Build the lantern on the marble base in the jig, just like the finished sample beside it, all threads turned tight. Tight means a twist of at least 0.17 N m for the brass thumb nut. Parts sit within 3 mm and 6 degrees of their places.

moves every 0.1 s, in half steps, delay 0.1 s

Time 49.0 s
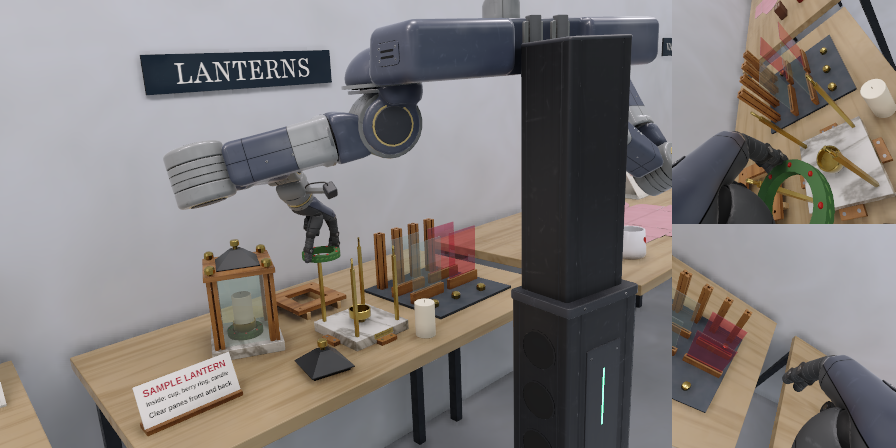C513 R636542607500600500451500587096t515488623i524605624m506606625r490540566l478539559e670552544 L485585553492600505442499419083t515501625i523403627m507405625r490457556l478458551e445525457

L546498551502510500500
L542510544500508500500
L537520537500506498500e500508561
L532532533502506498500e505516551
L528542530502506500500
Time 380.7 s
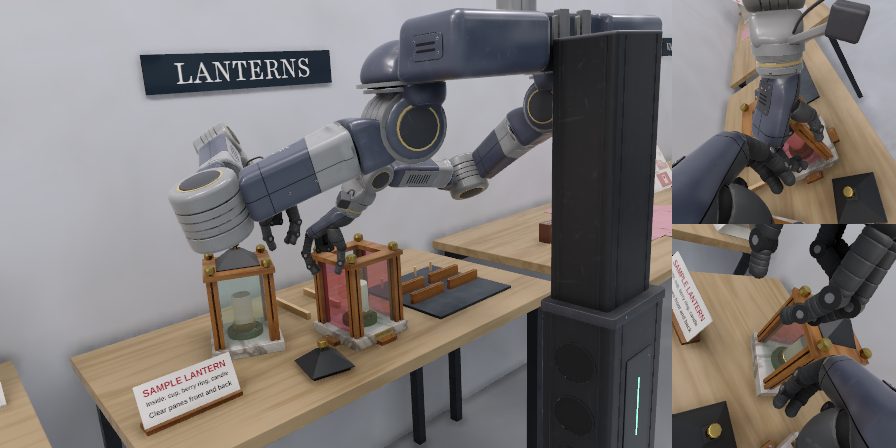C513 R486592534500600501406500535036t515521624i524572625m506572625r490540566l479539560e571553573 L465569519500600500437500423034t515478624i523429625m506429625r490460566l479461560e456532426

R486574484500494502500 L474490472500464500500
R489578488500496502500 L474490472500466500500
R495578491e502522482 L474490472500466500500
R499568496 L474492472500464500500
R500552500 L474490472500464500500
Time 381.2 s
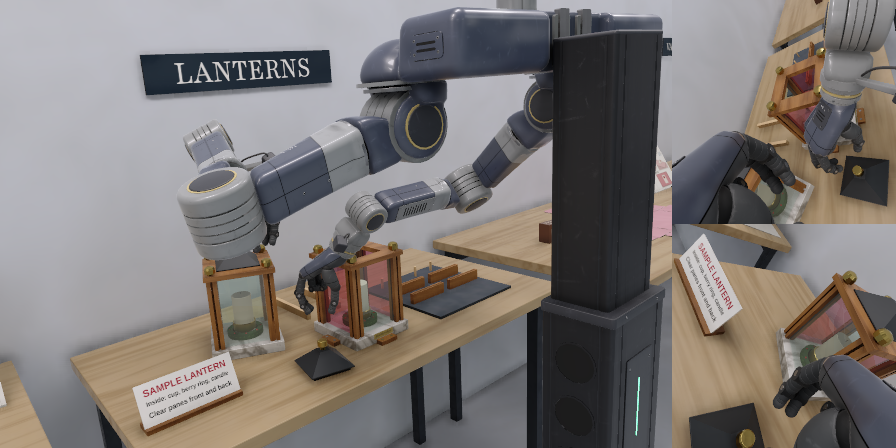C513 R481613529500600500405500530036t515521624i524572625m506572625r490540566l479539560e572560567 L456567511500600500466501406034t515478624i523429625m506429625r490460566l479461560e463531414

R502532498500498500500 L474490472500466500500e520488468
R504512499 L474490472500464500500
L474492472498464502500
R502498500 L475492474500468502500
L483494479500476500500
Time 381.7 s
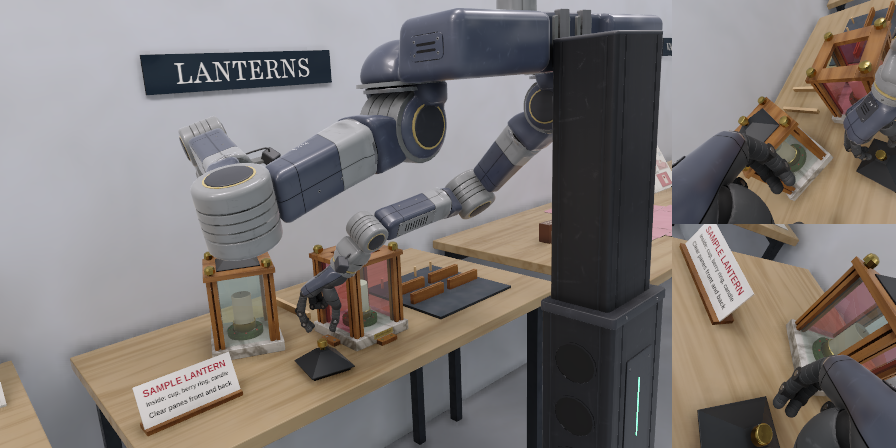C513 R481621529500600500404500529036t515521624i524572625m506572625r490540566l479539560e572562565 L448565504500600500501500400034t515478624i523429625m506429625r490460566l479461560e469529405

hold
hold
hold
hold
hold
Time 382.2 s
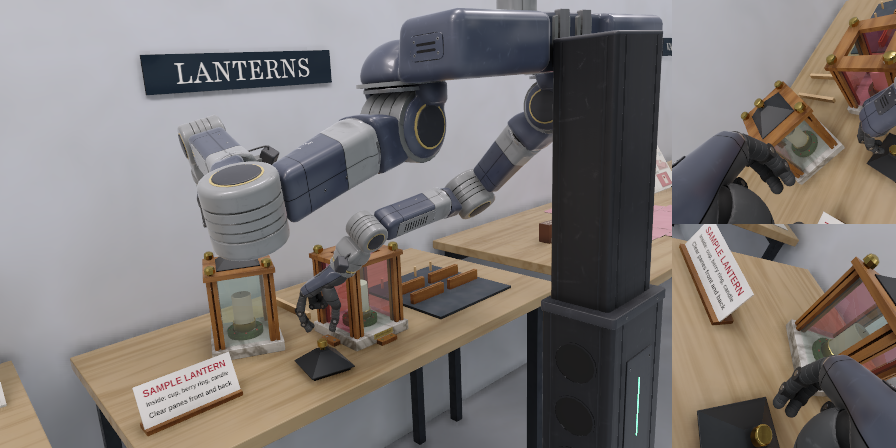C513 R481621529500600500404500529036t515521624i524572625m506572625r490540566l479539560e572562565 L446564501500600500511500401034t515478624i523429625m506429625r490460566l479461560e471529403

R504498501 L504496501
hold
R504498501 L504498501
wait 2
R502514500
R502528500
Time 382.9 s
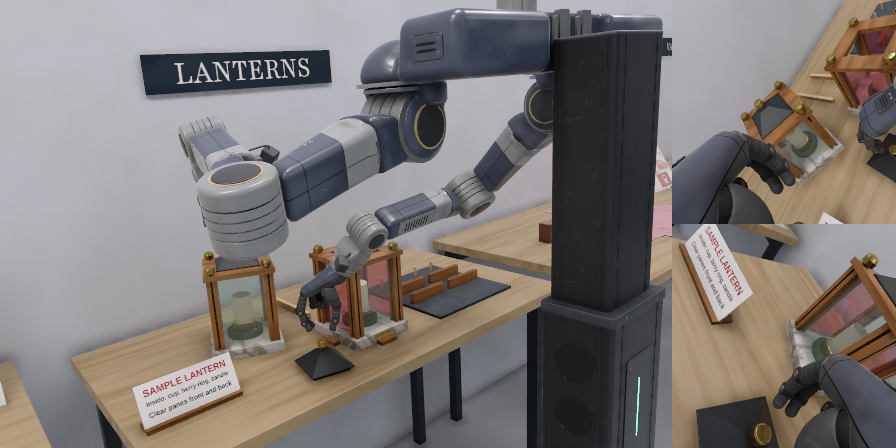C513 R481621529500600500404500529036t515521624i524572625m506572625r490540566l479539560e572562566 L446564501500600500511500401034t515478624i523429625m506429625r490460566l479461560e471528403

R504532499
R502528500
R502522500
R502516500
R502508500
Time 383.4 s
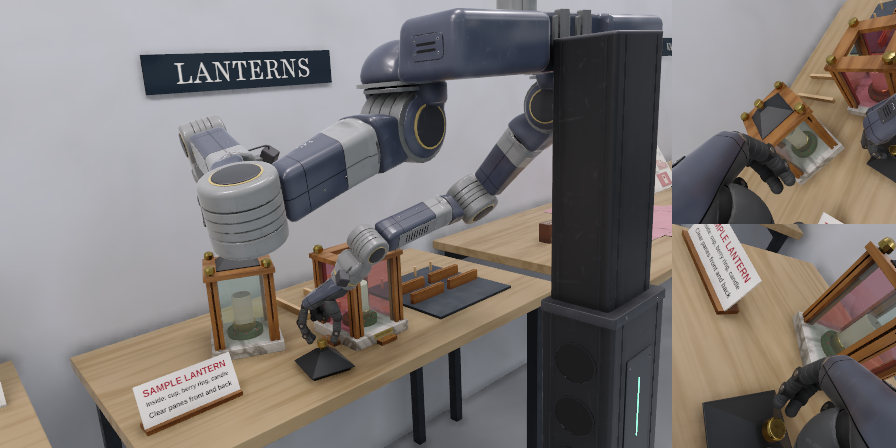C513 R481628529500600500404500529036t515521624i524572625m506572625r490540566l479539560e573565563 L446564501500600500511500401034t515478624i523429625m506429625r490460566l479461560e471528403

hold
hold
Rt500504500i500496500m500496500
Rt500505500m500495500
Ri500496500m500495500
Rt500504500i500495500m500495500
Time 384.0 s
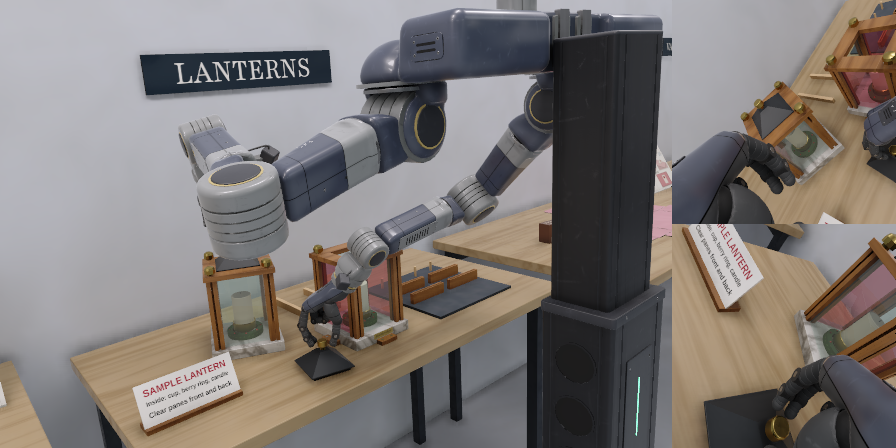C513 R481630529500600500404500529030t515524624i524569625m506569625r490540566l479539560e573565563 L446564501500600500511500401034t515478624i523429625m506429625r490460566l479461560e471528403

Rt500504500m500495500
Rt500504500i500495500m500495500
Rt500504500i500495500m500495500
Rt500504500i500495500m500495500
Rt500499500i500497500m500501500
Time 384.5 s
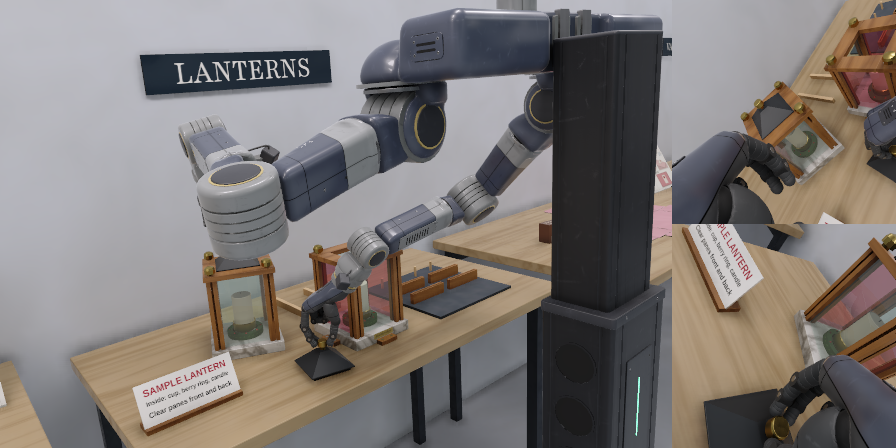C513 R481630529500600500404500529017t515530624i524562625m506562625r490540566l479539560e573565563 L446564501500600500511500401034t515478624i523429625m506429625r490460566l479461560e471528403

R504500499500502500500t501507498i499497499m500497498r500500499l500500499
Rt502515495i499495498m500494497r500500497l500500497e495496503
Rl501500497
R502498500t501514496i499494498m500493498r500500497
Rr500500497l501501497
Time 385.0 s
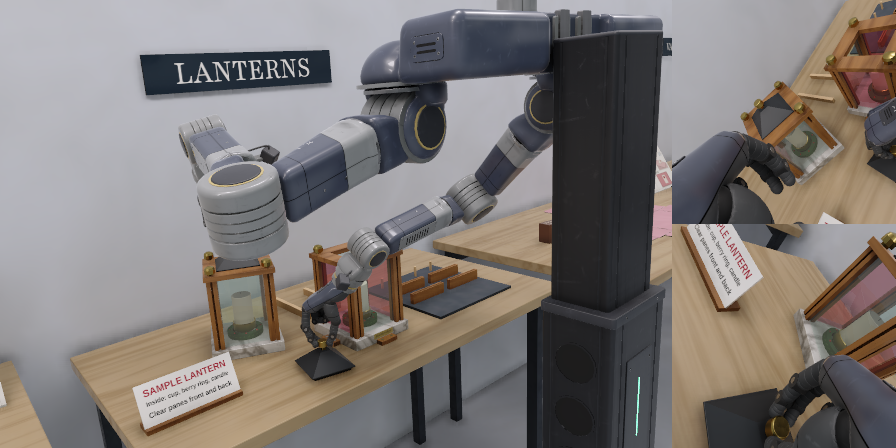C513 R481630529500600500405500530014t515532624i524561625m506561625r490540563l479539557e573565563 L446564501500600500511500401034t515478624i523429625m506429625r490460566l479461560e471529403

R502494500
R502476500r500500497l500500498
R502454500t501513496r500500497l500500498
R502428500
R504408499t501514496i499493498m499493497r499501498l500501498e491470523
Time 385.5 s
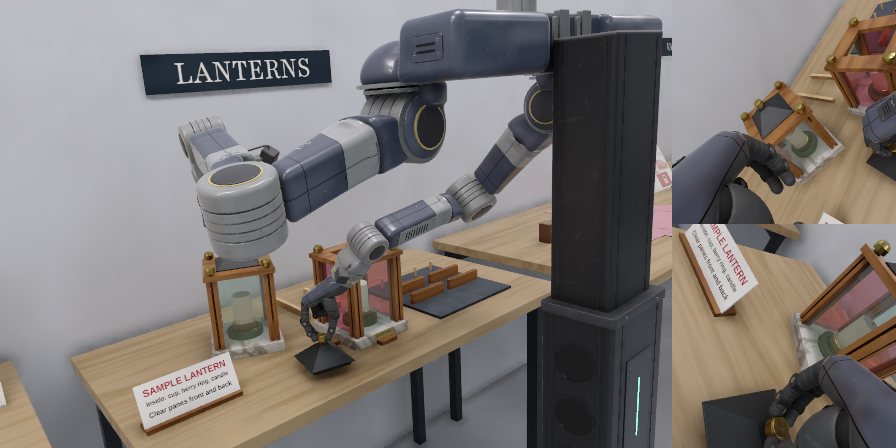C513 R481625529500600500405500530014t515532624i524561625m507561626r491540559l479540554e573563564 L446564501500600500511500401034t515478624i523429625m506429625r490460566l479461560e471528403

R504398499t501516495i499492497m499492496e484462526
R504396503t501518494i498491497m499491496e483462524
R505398505500498500500t502519494m500491496r500501499l500501499e485462522
R507398507e485460520
R509402511500498500500t502518494r500501499e487460520
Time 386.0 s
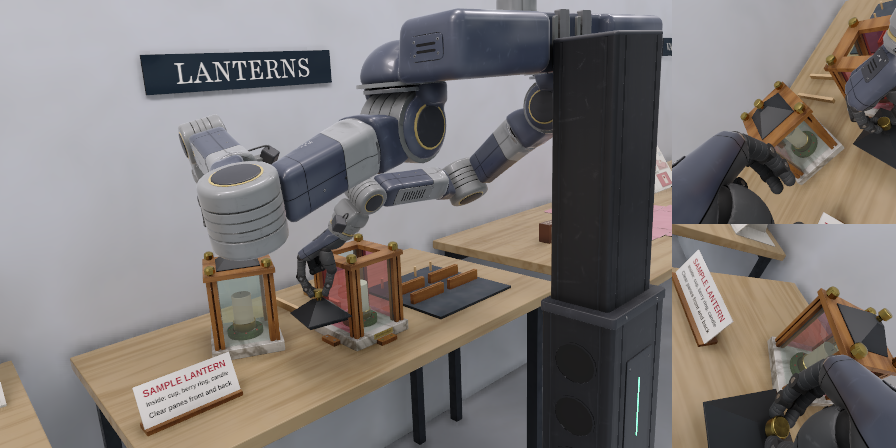C513 R481598530500600500405500530013t515532624i523561625m506560625r490541557l478541552e570554571 L446564501500600500511500401034t515478624i523429625m506429625r490460566l479461560e471528403

R512408516500498500500e491460521
R515416522500498500500e499464524
R516424528500496500500e503466523
R518438533e511474522
R519450535500496500500e517478521
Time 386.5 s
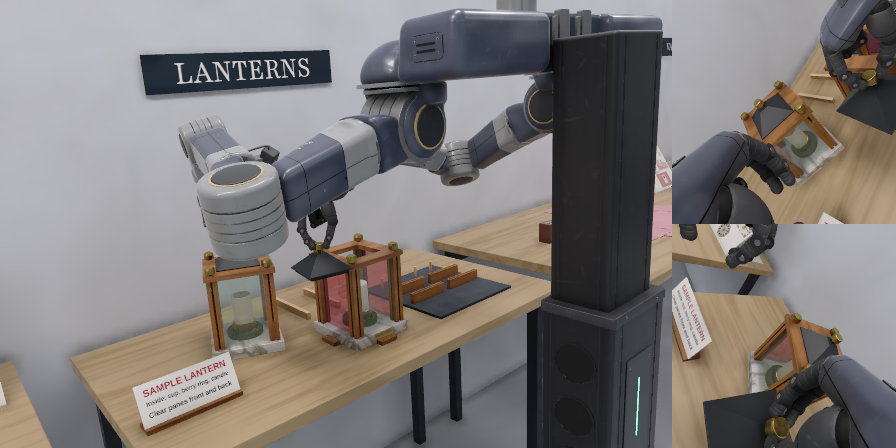C513 R484574535499600500404499528013t515532624i523561625m506560625r490542556l478542551e569544577 L446564501500600500511500401034t515478624i523429625m506429625r490460566l479461560e471528403

R525462540500494500500e527486522
R526470546500494500500e535492523
R529484552500492500500e543498522
R534492561500492500500e556504522
R540504574500490500500e568512519
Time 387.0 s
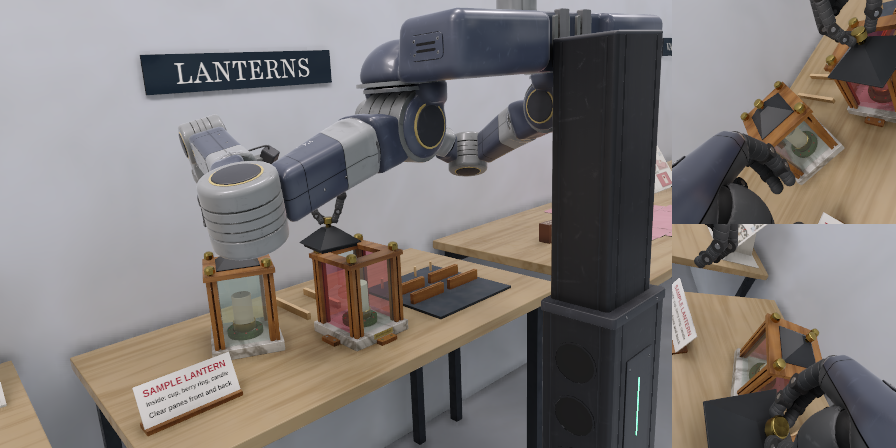C513 R490565547500600500402499522013t515532624i523561625m506560625r490542556l478542551e577541583 L446564501500600500511500401034t515478624i523429625m506429625r490460566l479461560e471528403

R545512583500490500500e576516517
R547518585500490500500e577518511
R544520579500490500500e568516503
R532522559500492500500
R521522537500494500500
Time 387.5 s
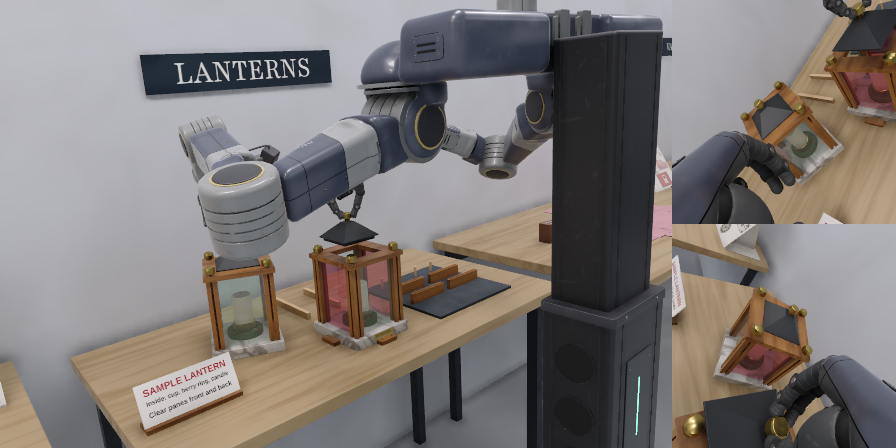C513 R501568569500600500401500513013t515532624i523561625m506560625r490542556l478542551e598545587 L446564501500600500511500401034t515478624i523429625m506429625r490460566l479461560e471528403

R512526518
R505526507
R502516500t500518494i499490497r500501499
hold
hold
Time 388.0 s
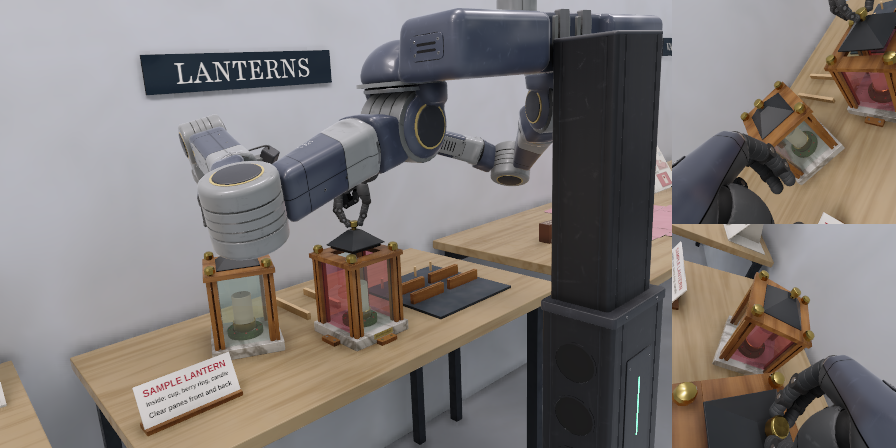C513 R504575575500600500401500510013t515532624i524561625m506560625r490542556l478542551e603549585 L446564501500600500511500401034t515478624i523429625m506429625r490460566l479461560e471528403

R504498499
R502502498
R500506498
R500508498
R502508498
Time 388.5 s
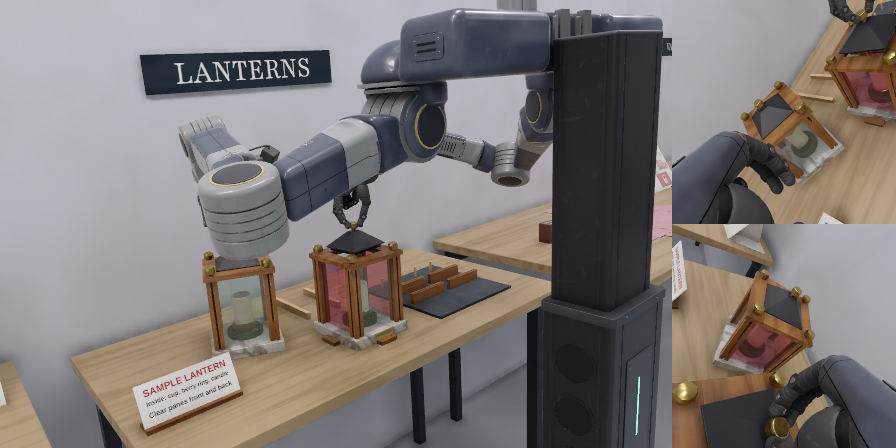C513 R503576575500600500401500510013t514532624i524560625m506560625r490543556l478542551e603550585 L446564501500600500511500401034t515478624i523429625m506429625r490460566l479461560e471528403

R504508499
R504508501
R502508500t502518494
R502510498
hold
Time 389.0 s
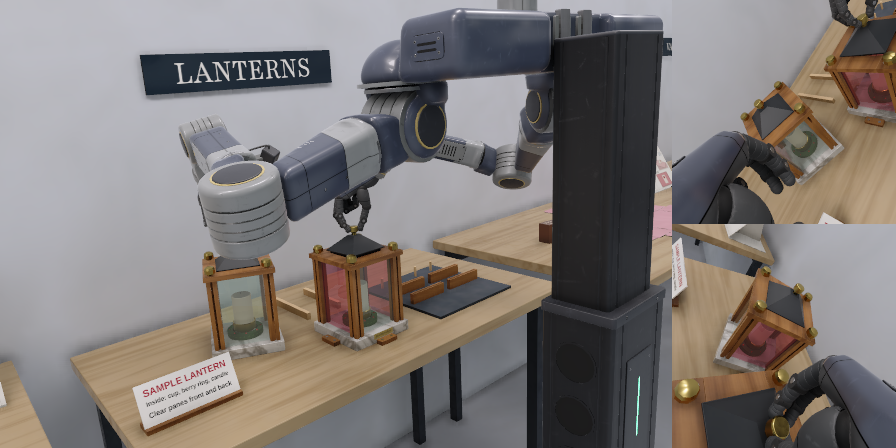C513 R503578575500600500401500510013t514532624i524560625m506560625r490543556l478542551e603551584 L446564501500600500511500401034t515478624i523429625m506429625r490460566l479461560e471528403

R502502498
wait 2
Rt501509497i499496498m500495498
Rt500499500i500499500m500499500
Rt500499500i500501500m500501500
Rt500498500i500503500m500503500
Rt500497500i500504500m500504500
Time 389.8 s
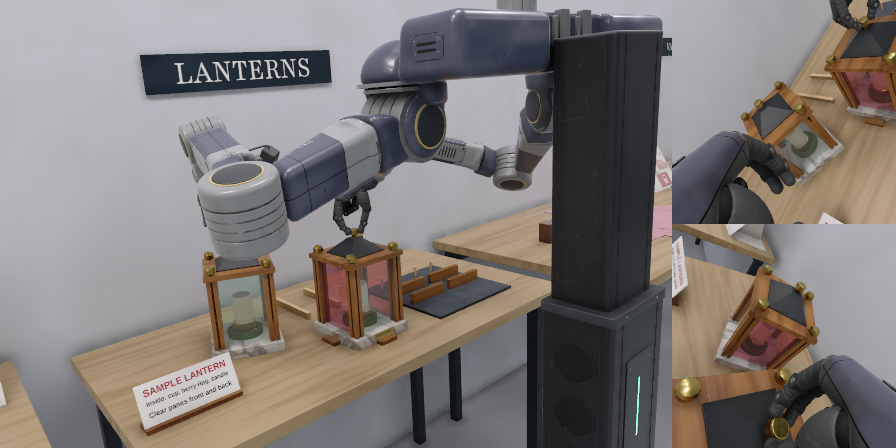C513 R503580575500600500401500510016t515530624i525561626m506561625r490543556l478542551e603552584 L446564501500600500511500401034t515478624i523429625m506429625r490460566l479461560e471528403

Rt500493500i500509500m500509500r500499502l500499501
Rt500485500i500515500m500516500r500498506l501497503
Rt500488500i499513500r500499504l500498505
Rl500499503
Rr500499505l500500502
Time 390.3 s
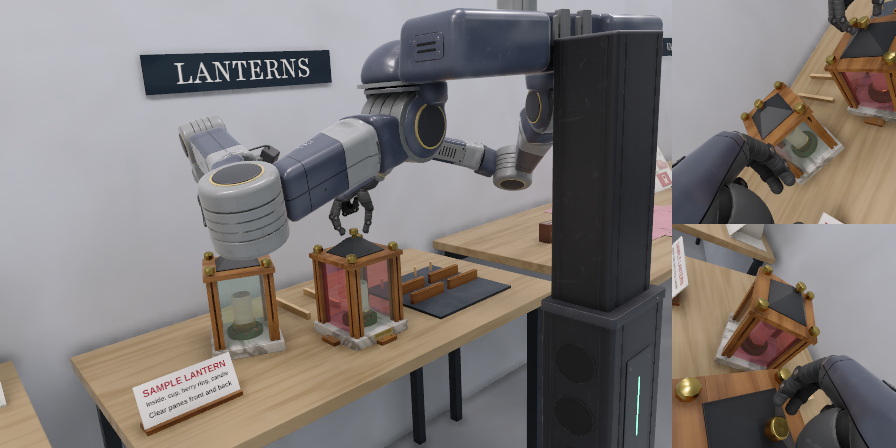C513 R503580575500600500401500510045t515517624i524576626m506577625r490541560l479539554e603552584 L446564501500600500511500401034t515478624i523429625m506429625r490460566l479461560e471528403

Ri500501500r500499505l501500502
Rr500499504
Rr500500502l500500502
Rl500500502
hold
Rl500500501
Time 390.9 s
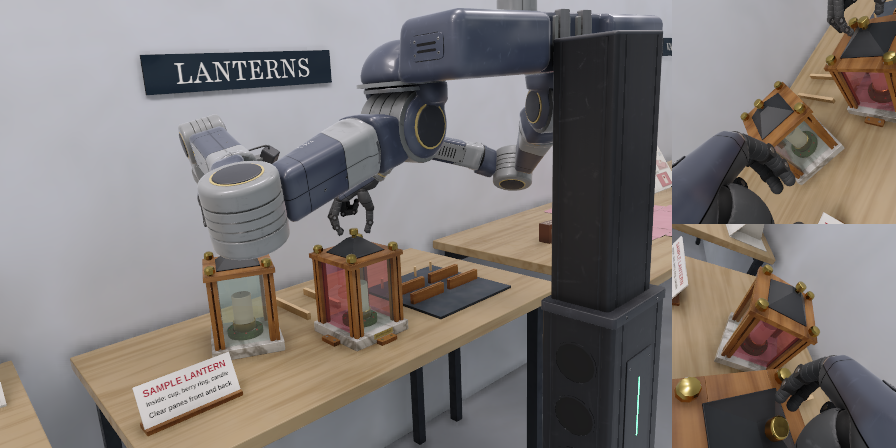C513 R503580575500600500401500510050t515514624i524579625m506579625r490540566l479539559e603552584 L446564501500600500511500401034t515478624i523429625m506429625r490460566l479461560e471528403

R502494498
R502486498
R504476501
R504468501e494478511
R506468499
R512472498
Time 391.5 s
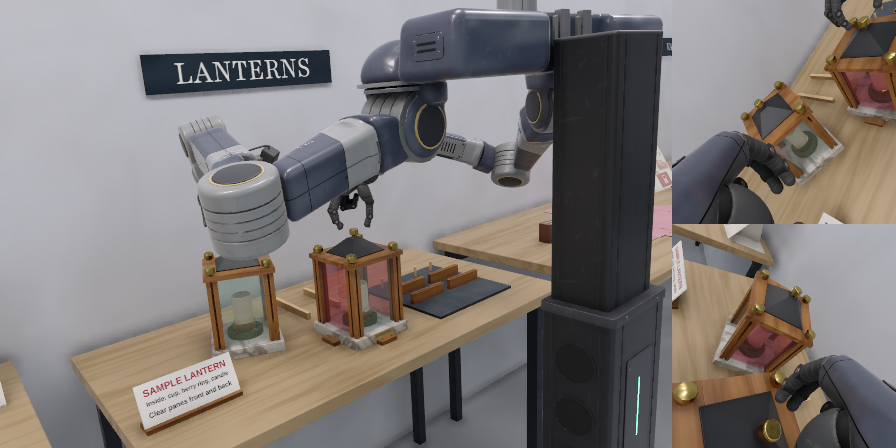C513 R503575575500600500401500510050t515515624i524579625m506579625r490540566l478539559e603549585 L446564501500600500511500401034t515478624i523429625m506429625r490460566l479461560e471528403

R533470498
R563462499
R585456498
R599458497e574498494
R599464497e576496490
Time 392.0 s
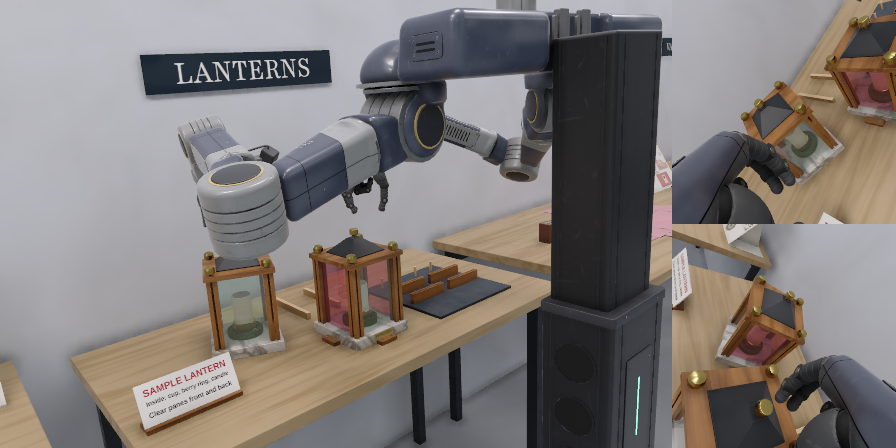C513 R515565574499600500401499510050t515515624i524579625m506579625r490540566l478539559e611547586 L446564501500600500511500401034t515478624i523429625m506429625r490460566l479461560e471528403

R591470496
R573476496
R555480497
R536488499
hold
